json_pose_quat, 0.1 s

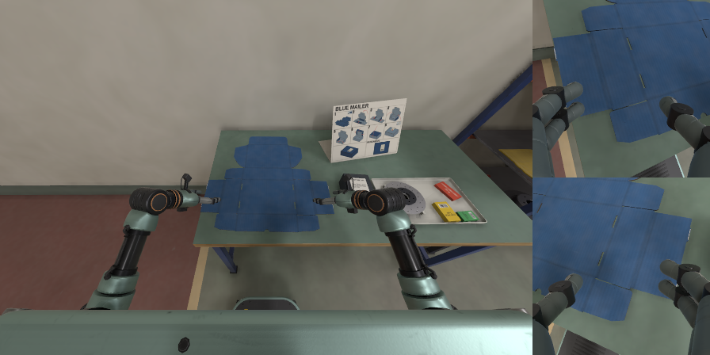R 496 -238 950, 53 34 -78, 34 -92 -17, 80, tips 0 -49 145, 12 48 147, -12 48 147. L 500 232 949, 53 -35 -77, -34 -92 18, 79, tips 0 49 145, 12 -47 147, -12 -47 147. Base. Head 0 52. Camera 126 0 1544, 62 0 -78, 0 -100 0
{"right": {"position": [0.496, -0.238, 0.950], "rotation": [0.138, -0.932, -0.138, -0.304], "gripper": 0.080, "thumb": [0.000, -0.049, 0.145], "index": [0.012, 0.048, 0.147], "middle": [-0.012, 0.048, 0.147]}, "left": {"position": [0.500, 0.232, 0.949], "rotation": [0.142, 0.931, -0.138, 0.306], "gripper": 0.079, "thumb": [0.000, 0.049, 0.145], "index": [0.012, -0.047, 0.147], "middle": [-0.012, -0.047, 0.147]}, "base": [0.000, 0.000, 0.000], "head": [0.000, 0.900]}

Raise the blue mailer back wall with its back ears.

{"right": {"position": [0.543, -0.246, 0.923], "rotation": [0.126, -0.931, -0.160, -0.303], "thumb": [0.000, -0.049, 0.146]}, "left": {"position": [0.551, 0.236, 0.920], "rotation": [0.128, 0.930, -0.166, 0.303], "gripper": 0.080, "index": [0.012, -0.048, 0.147], "middle": [-0.012, -0.048, 0.147]}, "head": [-0.002, 0.899]}
